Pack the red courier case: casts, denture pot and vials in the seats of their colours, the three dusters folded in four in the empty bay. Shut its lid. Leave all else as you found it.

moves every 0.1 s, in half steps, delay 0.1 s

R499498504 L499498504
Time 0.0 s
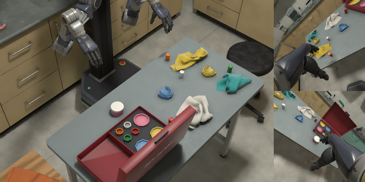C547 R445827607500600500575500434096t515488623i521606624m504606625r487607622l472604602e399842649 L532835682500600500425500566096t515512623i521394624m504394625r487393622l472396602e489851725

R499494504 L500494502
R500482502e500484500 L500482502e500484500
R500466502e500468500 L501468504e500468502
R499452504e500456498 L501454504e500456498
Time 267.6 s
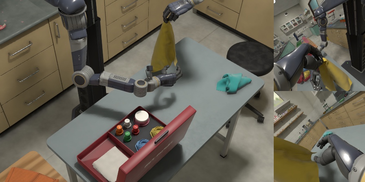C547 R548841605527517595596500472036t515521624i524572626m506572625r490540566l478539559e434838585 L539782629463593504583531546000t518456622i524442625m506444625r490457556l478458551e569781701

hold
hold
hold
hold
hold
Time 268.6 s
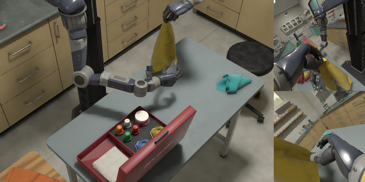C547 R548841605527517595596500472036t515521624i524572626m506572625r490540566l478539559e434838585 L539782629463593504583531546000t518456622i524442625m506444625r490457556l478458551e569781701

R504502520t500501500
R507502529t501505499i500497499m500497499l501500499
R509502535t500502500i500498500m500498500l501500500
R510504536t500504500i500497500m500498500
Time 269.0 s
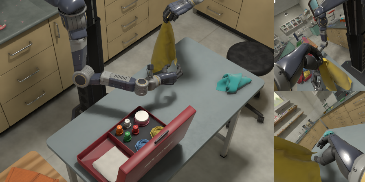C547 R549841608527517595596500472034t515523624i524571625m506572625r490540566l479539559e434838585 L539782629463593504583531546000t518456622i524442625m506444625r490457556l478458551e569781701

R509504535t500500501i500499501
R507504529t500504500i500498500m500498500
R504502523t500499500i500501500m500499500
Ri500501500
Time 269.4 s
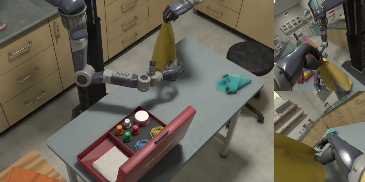C547 R552842616527517595596500473029t515525624i524569626m506570625r490540566l479539559e436838587 L539782629463593504583531546000t518456622i524442625m506444625r490457556l478458551e569781701

Ri500501500
hold
hold
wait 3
R500498500
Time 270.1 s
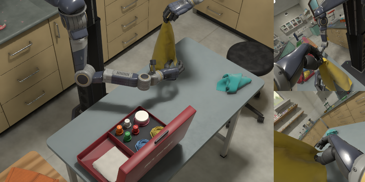C547 R552842617527517595596500472030t515524624i524569626m506569625r490540566l479539559e436838587 L539782629463593504583531546000t518456622i524442625m506444625r490457556l478458551e569781701

hold
R497498500
hold
hold
hold
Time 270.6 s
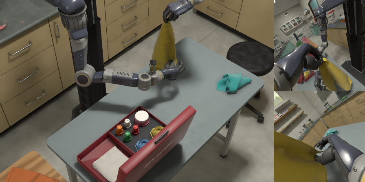C547 R552842617527517595596500472030t515524624i524569626m506569625r490540566l479539559e436838587 L539782629463593504583531546000t518456622i524442625m506444625r490457556l478458551e569781701

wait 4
Rt500505500i500495500m500495500
hold
hold
Rt500504499i500497499
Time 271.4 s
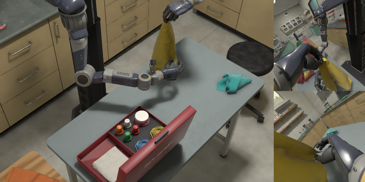C547 R552842617527517595596500472022t515528624i524565626m506565625r490540566l479539559e436838587 L539782629463593504583531546000t518456622i524442625m506444625r490457556l478458551e569781701

Rt500501500i500499500
Rt500503499i500497499m500498499
Rt500500501i500499500m500498500
Rt500503500i500496500m500496500
Rt500503501
Rt500502500i500499500m500499500
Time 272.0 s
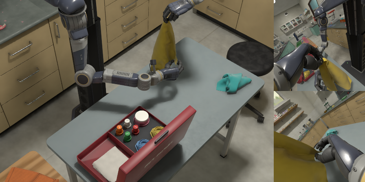C547 R552842617527518595596500472014t515532624i524561625m506561625r490540566l479539559e436838587 L539782629463593504583531546000t518456622i524442625m506444625r490457556l478458551e569781701

Rt500507498i499498499m500497499r500500499l500500499
Rt500502500i500499500m500498500r500500501l500500501
Rt500505499i500498500m500498500r500500499l500501500
Rt501511496i499495498m500496498r500500498l500501498
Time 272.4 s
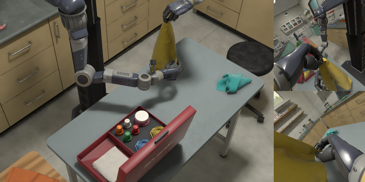C547 R552842617527517595596500472007t515537624i523559625m506558625r490540566l479539560e436838587 L539782629463593504583531546000t518456622i524442625m506444625r490457556l478458551e569781701

Rt502519493i498490497m500492496r500500497
Rr500500497l501500497
Rr500500497
Ri499492497m499495498r500500497l500500498
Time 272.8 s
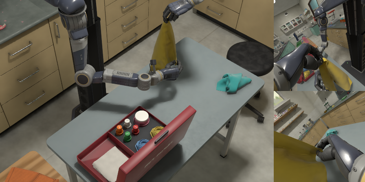C547 R552842617527517595596500472000t515544622i523556625m506554623r490540562l479540556e436838587 L539782629463593504583531546000t518456622i524442625m506444625r490457556l478458551e569781701

Rt502513495m499494498r500500497l500500498
Ri499491497r500500497l500500498
Rr500501497l500501498
Rt502513494m500494497l500501498
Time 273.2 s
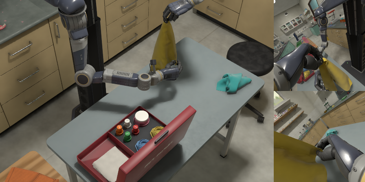C547 R552842617527517595596500472000t516544622i523556625m506553623r490540559l479540554e436838587 L539782629463593504583531546000t518456622i524442625m506444625r490457556l478458551e569781701

Rt502514494l500501498
Rr499501499
Rl500501499
Ri498491496r500501499
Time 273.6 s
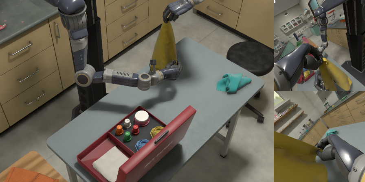C547 R552842617527517595596500472000t516544622i524556625m506553623r490541557l478541552e436838587 L539782629463593504583531546000t518456622i524442625m506444625r490457556l478458551e569781701

Rr500501499
Rr500502499
hold
R493496495496500501500
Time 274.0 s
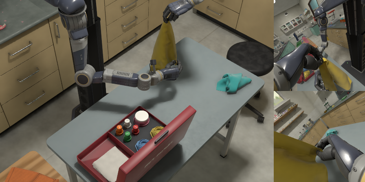C547 R552842617527517595596500472000t516545622i524556625m506553623r490543556l478542551e436838587 L539782629463593504583531546000t518456622i524442625m506444625r490457556l478458551e569781701

R488492486486502505500 L502498499499500498500
R482488473478506506500e484496485 L507498496
R475486463477506507500 L510498494499500498500
R472484456475506508500 L513500494
